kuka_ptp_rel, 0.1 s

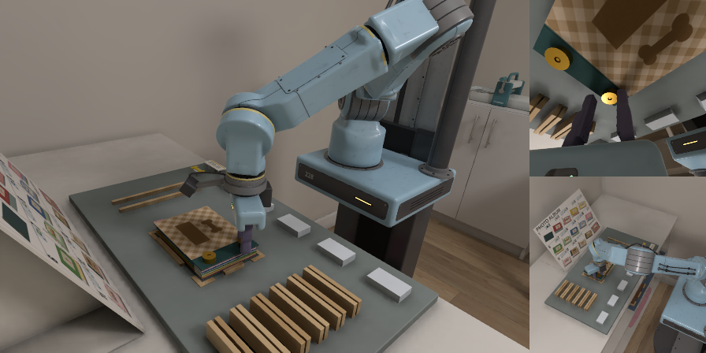R joints -51 58 -57 102 41 66 161, 565 142 56, 0 1 -100, -50 -87 -1, 31. Torso joints 504. Base. Camera 902 559 410, -61 -67 -41, -76 65 6

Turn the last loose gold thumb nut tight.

PTP_REL {A1 -0.02, A2 -0.04, A3 -0.02, A4 0.01, A5 -0.03, A6 0.05, A7 0.10}
GRIP(36.0)
